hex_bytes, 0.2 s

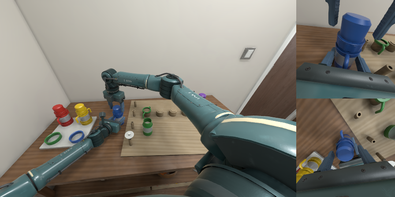R -191 387 467, -1 100 0, 93 1 -38, 72. L -192 469 468, 23 30 93, 97 1 -25, 57. Base. Head -35 34. Camera 1335, 0 56 83, 100 0 0

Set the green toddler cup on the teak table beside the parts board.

7F48BE66380080080058D800800800800800800919800800800800800
